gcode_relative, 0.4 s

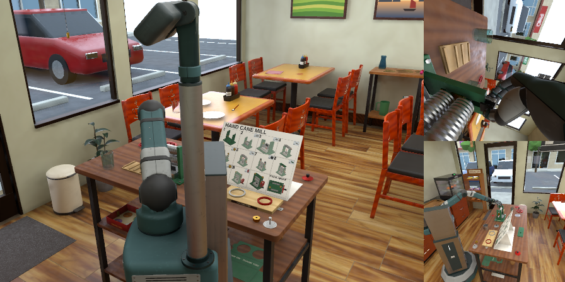R 172 -815 201, -44 -70 -56, 83 -55 4, 21, tips 16 28 124, 25 64 126, 6 64 125. Base. Camera -109 1013 878, 0 -93 -36, -100 0 -2

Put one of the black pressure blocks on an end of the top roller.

G91 G1 X0.0 Y-0.8 Z-2.3 A-0.2 B-0.5 C-0.3 S6.0
